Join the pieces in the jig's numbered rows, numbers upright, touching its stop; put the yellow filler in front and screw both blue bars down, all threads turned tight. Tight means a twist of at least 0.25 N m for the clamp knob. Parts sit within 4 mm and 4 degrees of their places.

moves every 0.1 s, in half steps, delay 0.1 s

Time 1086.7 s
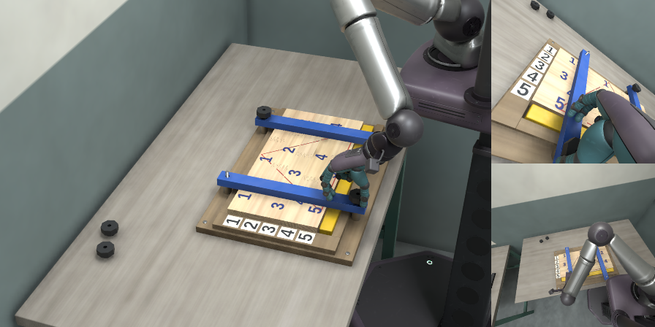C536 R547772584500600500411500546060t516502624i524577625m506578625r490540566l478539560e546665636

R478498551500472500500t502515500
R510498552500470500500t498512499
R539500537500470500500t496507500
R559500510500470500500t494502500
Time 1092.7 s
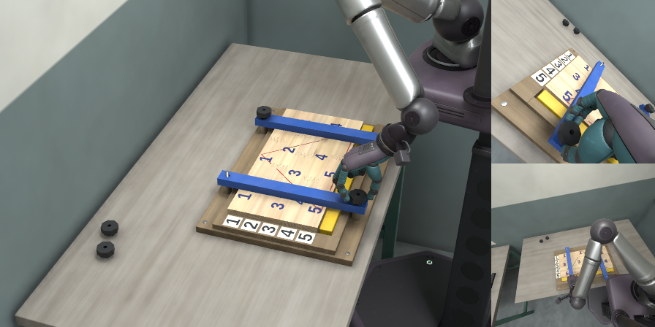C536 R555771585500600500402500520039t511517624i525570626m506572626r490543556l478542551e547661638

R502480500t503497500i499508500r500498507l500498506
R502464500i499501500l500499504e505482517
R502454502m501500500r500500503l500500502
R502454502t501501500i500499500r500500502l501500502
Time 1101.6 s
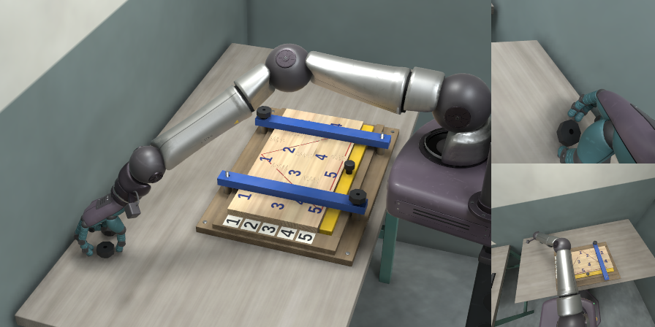C536 R416788563500600500400500496046t515516624i524577625m507578625r490540566l478539560e518698599

Rt500504500i500496500m500495500
Ri500496500m500495500
Rt500503500i500496500m500495500
Rt500499500i500501500m499500500
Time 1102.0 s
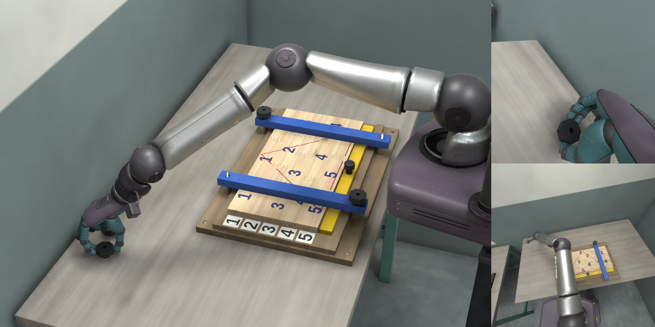C536 R416788563500600500400500496035t515521624i524571625m507570625r490540566l478539560e518698599

Rt501509498i499497499m499496498r500500499l501500499
Rt501520495i499492498m500492497r500500497l501500497
Rt502526493i499488497m500489496
R502488500m500489496r500500497l501500497
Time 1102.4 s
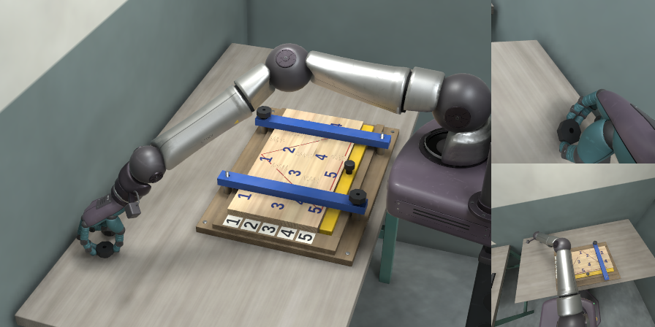C536 R416788563500600500400500496032t515523624i523570625m506570625r490540565l479539558e518698599

R502474500i498487497m499487496r500500497
R502446500t501516496i499491498m500491497r500500497l500500498
R504414501r500500497l500500498
R508384503r500500497l500500498
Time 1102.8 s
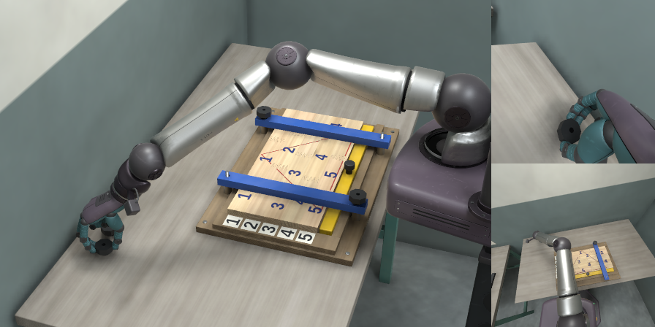C536 R416785563500600500400500496031t515523624i524570625m506569625r490540561l479539555e519696599

R515368510l500501498
R535374524500498500500r500501498l500501498
R562396542500496498500
R587428561500494498500
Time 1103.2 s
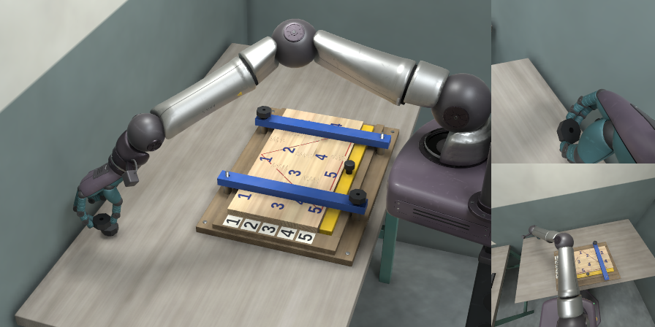C536 R418766565500600500400500496031t515523624i524570625m507569625r491540558l479540553e522684603

R607460576500494498500t502519495i498490498m499491497r499501499l500501499
R618482584500494500500t502522494i498489497m499489496e588432583
R622494587500494500500t502524493i498488497m499488496r500501499l500501499
R624498587500494500500r500501499
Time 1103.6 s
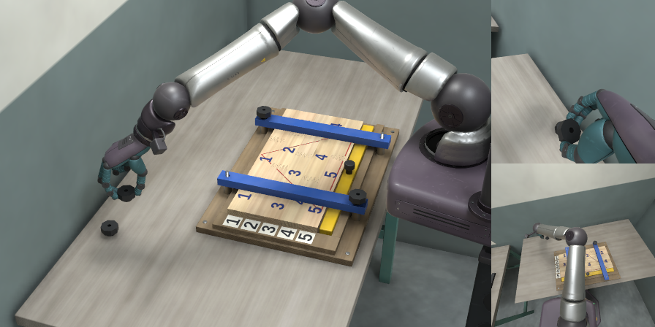C536 R433757575500600500400500493031t515523624i524570625m506569625r490541557l478541551e534672617

R624498585498492498500
R624498587498492498500r499502499
R624498587500492498500
R624498587500492500500
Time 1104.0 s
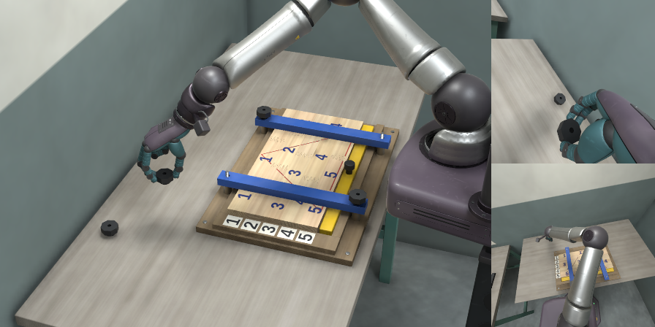C536 R452757590500600500401500489031t515523624i523570625m506569625r490542556l478542551e551663628

R624500585
R616500582500494500500
R604502572500494500500
R580512556t501517496i499491498m501492498
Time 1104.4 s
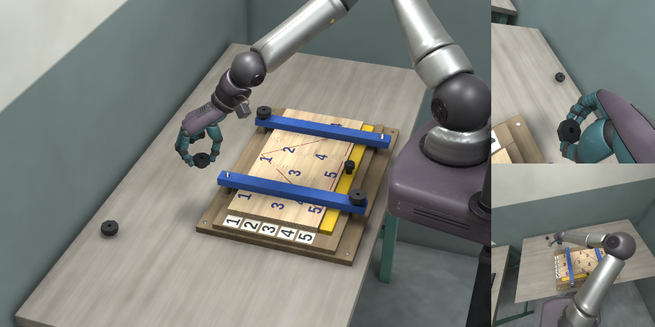C536 R472756604500600500401500485031t515523624i523570625m506569625r489543556l478542551e570659638

R553530535498496498500t501516496
R529544519
R513550506
R504540501e480508499
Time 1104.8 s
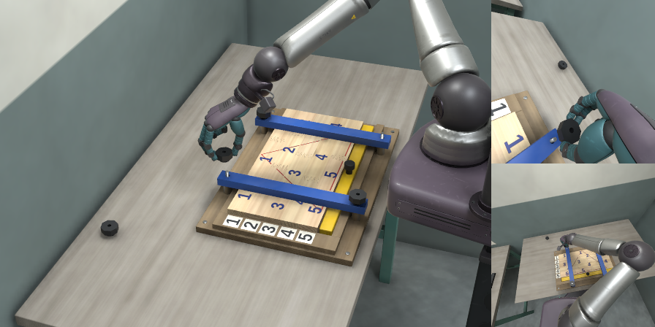C536 R482760611500600500402500483032t515523624i523570625m507570625r489543556l478542551e580662643

R502524498e483500495
Re492496497
hold
hold
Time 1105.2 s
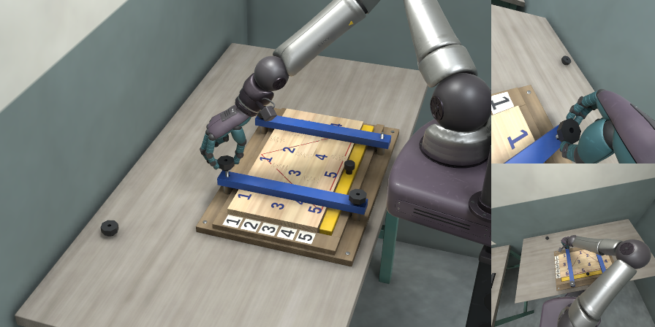C536 R482766611501600500402501482032t515523624i523570625m507570625r489543556l478542551e578663643

R502502498
R504506499
R504508499502500502500
R502510498
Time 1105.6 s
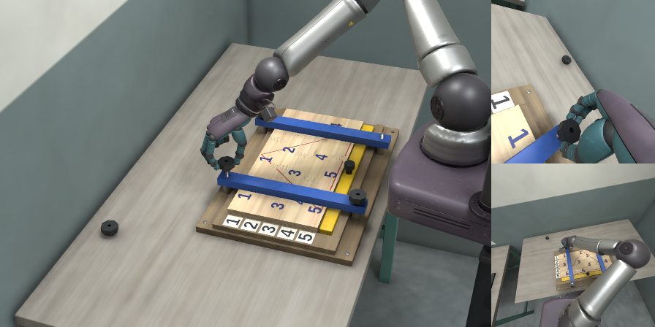C536 R483766612501600500402501483032t515523624i523570625m507570625r489543556l478542551e578663643

R502508498
R502508500
R502508500
R502510500
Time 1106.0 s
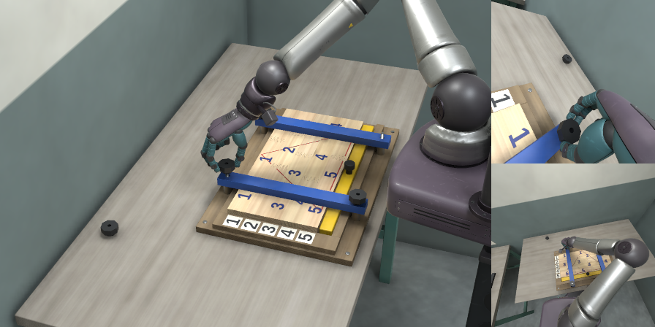C536 R483768612500600500402500482032t515523624i523570625m507570625r489543556l478542551e576663642

R502508498
hold
hold
Rt502517496m499491497
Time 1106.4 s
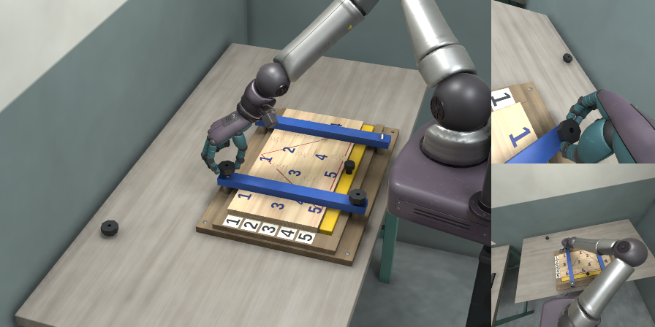C536 R483769612500600500402500483032t515523624i524570625m507570625r489543556l478542551e576663642

hold
hold
R502502498500516500500e496500499
R502502498500532498500
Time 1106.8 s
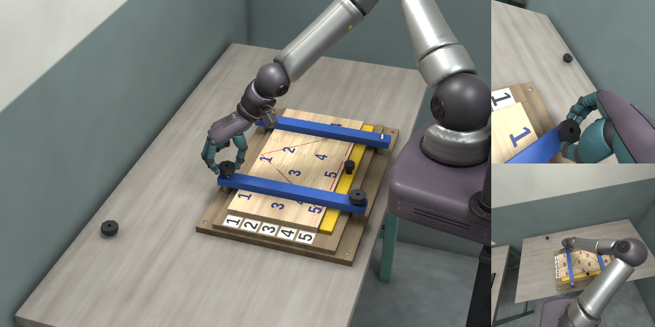C536 R483769611500600500402500483031t515523624i523570625m506569625r489543556l478542551e576663642

R502504498500550500500
R500504498500574500500
R500502498500594502500t502517496e479556519
R500500498500616502500t504520495i499489498m500489497
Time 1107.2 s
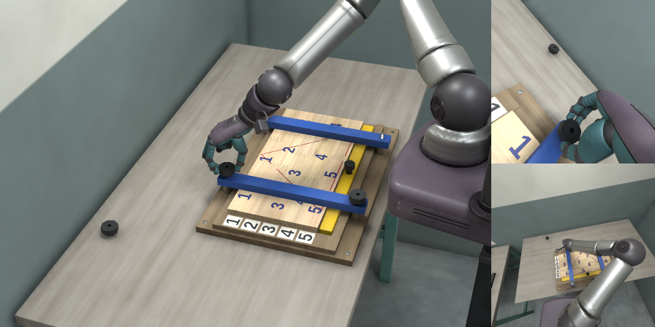C536 R483770611501600500401501512031t514523624i524570625m506569625r489543556l478542551e575665643

R498500498500634502500t504523494i499488497m500488496e413550484
R498500498500648502500t504524493
R498500498502654500500t504525493i498489497e376542452
R498500498502656500500t506525493
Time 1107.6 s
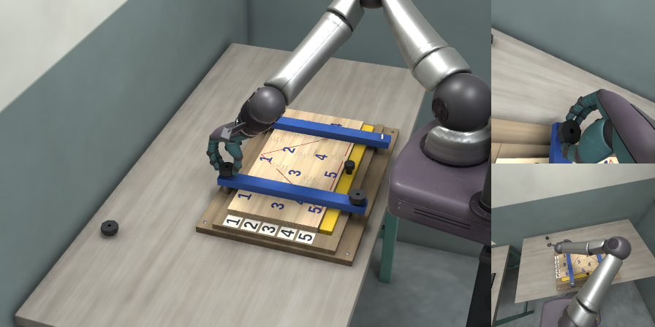C536 R483770611500600499434500575031t513522624i524568625m506568625r489543556l478542551e565673642

R498500498502658498500
R499500496500646498500e403556446
R499500496500626498500t509526493
R499500496500590498500e451530466
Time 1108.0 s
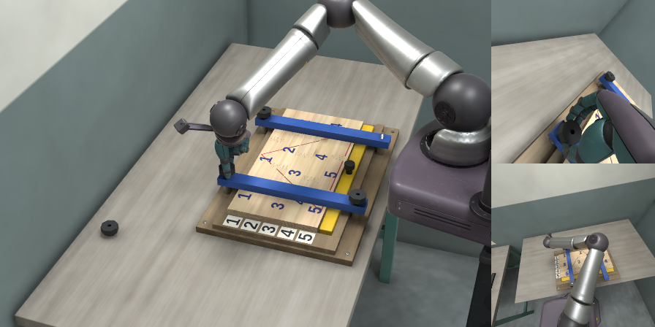C536 R483770612499600500512500599030t511523624i523568625m506569625r489543556l478542551e547680633

R499500496500552498500
R498500498500524500500
Rt510525493m500487495
hold
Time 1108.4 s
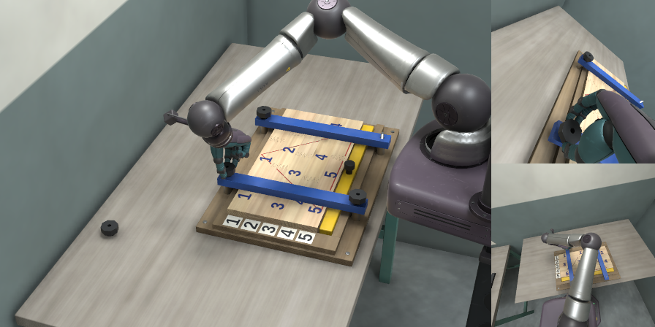C536 R483770611500600501542499591030t511524624i523569625m506570625r489543556l478542551e541684629

hold
hold
Rt510525493e491468480
Re486440463
Re480420446
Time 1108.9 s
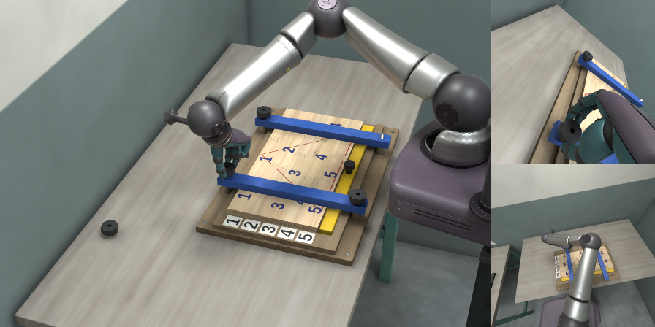C536 R483770611500600501542499591031t512524624i523569625m506569625r489543556l478542551e541683629

Re480416436
R496500499498500500500e479420430
Rt510524493i498488497e480426424
R496500499e479432420
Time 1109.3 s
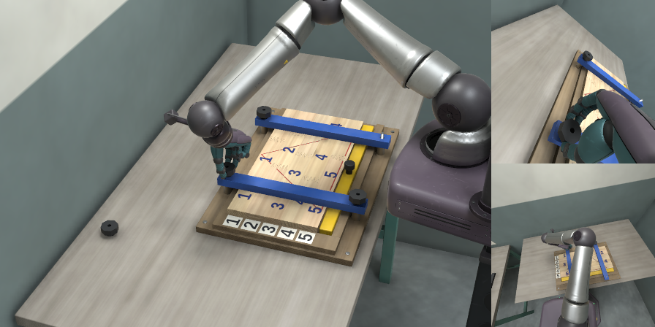C536 R483770611500600501542499591031t513524624i523569625m506569625r489543556l478542551e538670620

Re481440418
Re481446416
R496500501t506516496i499492498m500492497e484458422
R499504506t501504500i500498500m500498500e488474447
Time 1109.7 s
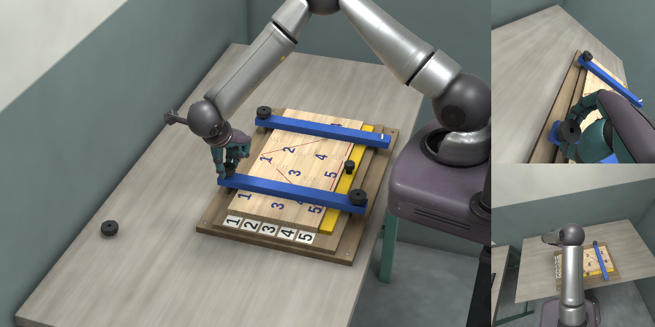C536 R483770611500600501542499591031t515524624i523570625m506569625r489543556l478542551e535660607

R497506516500498502500t500499500i500501500m500501500
R488506535500490502500t500497500i500503500m500503500
R483504552500482500500t501495500i500507500m500507500r500499501l500500501
R491500567498474500500t502497499r500498504l500498504
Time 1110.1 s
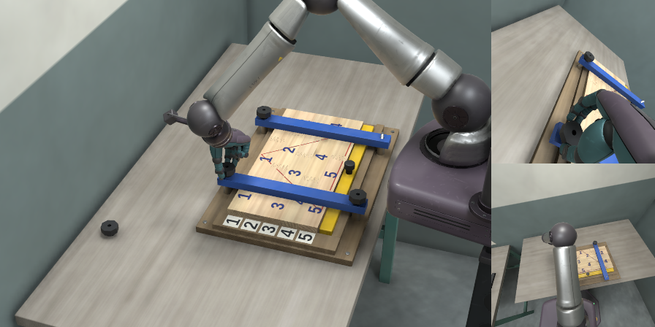C536 R482771613500600501541499591037t513518625i523571625m506571625r489543556l478542551e534657601

R509500570498472500500i501504500r500499503l500499503
R529500561498472500500r500499506l501498505
R544500542500472500500t499507500l501500503
R553500509500472500500t496507500m501500500r500500503l500501503
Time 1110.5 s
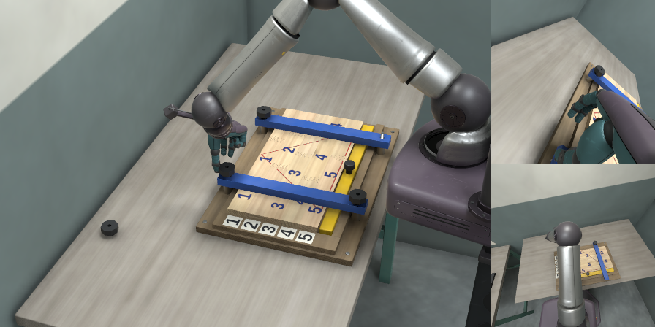C536 R481771623500600500528500596051t519511624i524577625m506577625r490541560l478540555e537655605

R550502478500470500500t494505500r500500502l500500502
R529502448498470500500t493501500r500500502
R500502435498470498500t493497500
R472502437498470498500t496493501l501500501
